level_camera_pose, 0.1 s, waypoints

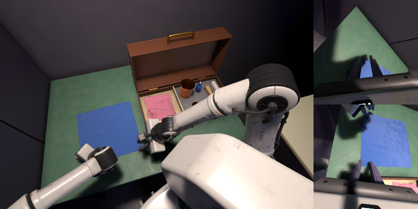R -80 725 235, -48 87 6, -20 -17 97, 30. L -334 731 163, -64 76 15, -64 -63 44, 30. Base. Camera 1584, 0 85 53, 100 1 0
R480681309452587506480483597030 L416683291436576515436437544030 B500500500

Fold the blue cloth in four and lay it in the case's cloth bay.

R479675311455589504470481594033 L418679293436575515436437544030
